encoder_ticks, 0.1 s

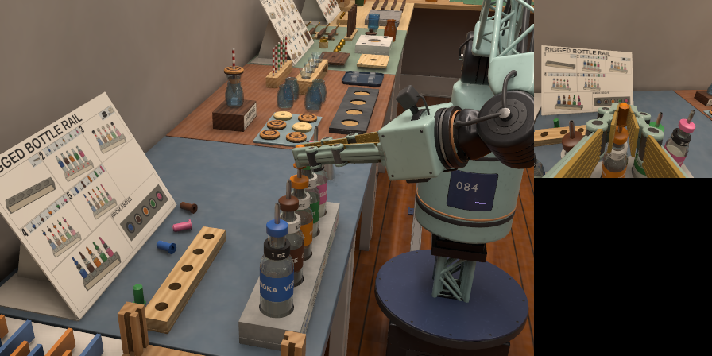R joints 3 46 89 -65 87 -43, 792 -343 255, -30 -89 -33, -95 32 0, 16. Torso joints 21. Base. Camera 1703 -175 665, -87 -23 -44, -26 97 0
2079,2572,3059,1305,3037,1561,16,21,0,0,2048

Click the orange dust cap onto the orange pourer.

2079,2575,3060,1306,3034,1565,7,21,0,0,2048
